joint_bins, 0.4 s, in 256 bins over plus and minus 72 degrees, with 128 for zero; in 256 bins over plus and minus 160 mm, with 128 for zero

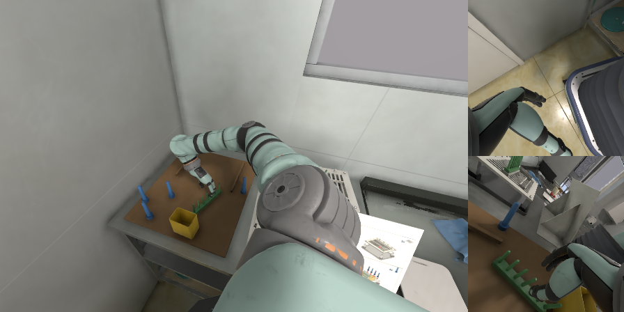R joints 49 62 -67 66 141 -124 -116, 377 -430 898, 0 0 -100, -99 16 0, 38, tips 13 14 105, 17 65 106, 3 65 105. L joints -11 12 -7 46 43 -45 21, 86 275 537, -56 -40 -73, -67 -29 68, 81, tips 13 10 103, 18 -89 104, 3 -90 105. Torso joints 356. Base. Head -59 40. Camera 51 -74 1496, 37 -65 -66, -86 -52 3

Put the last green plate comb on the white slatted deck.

124 118 130 115 118 133 119 97 128 132 128 128 125 127 128 127 127 128 128 128 128 128 128 128 255 128 128 128 128 128 128 128 128 128 128 128 128 128 128 128
